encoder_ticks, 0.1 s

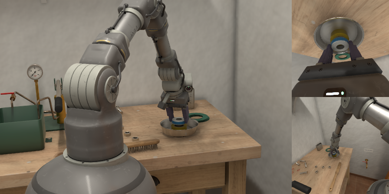R joints -9 54 1 92 -4 11 3, 643 107 64, 39 7 -92, -18 98 0, 51. Torso joints 239. Camera -741 -690 609, 79 54 -27, 56 -83 -4
1947,2663,2063,3097,2001,2170,2085,51,239

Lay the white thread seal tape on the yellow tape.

1945,2676,2061,3095,2001,2158,2086,45,239
